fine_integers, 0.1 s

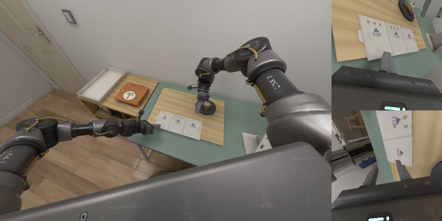R 469 -290 125, -62 36 -69, 60 -35 -72, 50. L 462 -40 47, 20 -79 -58, -77 -49 41, 0. Base. Camera 121 -16 689, 57 -12 -81, -21 -98 0
46899,-28984,12491,-20766,-11887,5106,5041,46161,-3966,4738,20986,-8849,7072,0,0,0,0

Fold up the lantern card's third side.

46889,-28979,12489,-20758,-11917,5093,5041,46275,-3992,4621,20986,-8843,7067,0,3,-1,1
